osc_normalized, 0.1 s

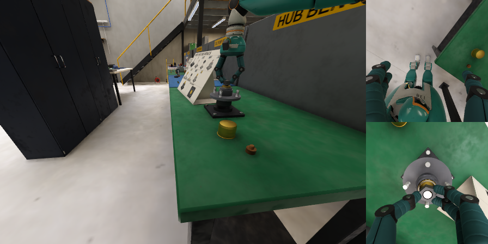R 476 -541 144, -1 1 -100, 96 28 -1, 18, tips 0 -18 145, 12 19 146, -12 15 146. L 366 -65 320, 0 0 -100, 0 -100 0, 126, tips 0 75 145, 12 -74 147, -12 -74 147. Camera 179 -58 215, 69 -56 -45, -63 -78 0

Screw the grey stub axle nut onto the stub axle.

[-0.003, 0.001, -0.001, -0.009, 0.011, -0.334, 0.95, 0.000, 0.000, 0.000, 0.000, 0.000, 0.000, 0.000, 0.000, 0.000, 0.000, 0.000, 0.000, 0.000, 0.000, 0.000, -1.00, 0.000, 0.000, 0.000, 0.000, 0.000, 0.000, 0.000, 0.000, 0.000]
